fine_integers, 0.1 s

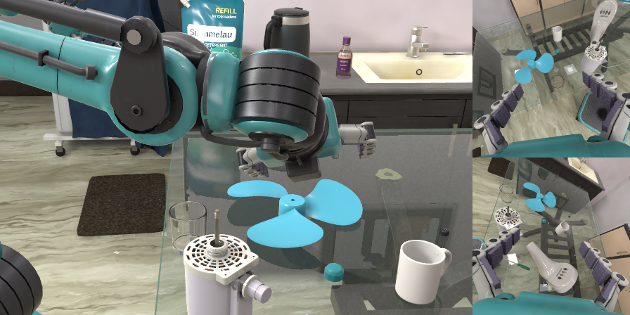R 401 -364 468, 71 38 -59, 63 -73 28, 116. L 513 255 434, 46 -63 -63, -78 -62 6, 116. Camera -104 -754 769, 62 65 -43, 73 -69 1
40141,-36413,46788,-25014,-11284,-13907,11600,51253,25485,43379,22706,-10622,10487,11600

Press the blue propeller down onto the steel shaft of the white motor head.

40195,-36414,46747,-25014,-11284,-13907,11300,51276,25488,43325,22706,-10622,10487,11600
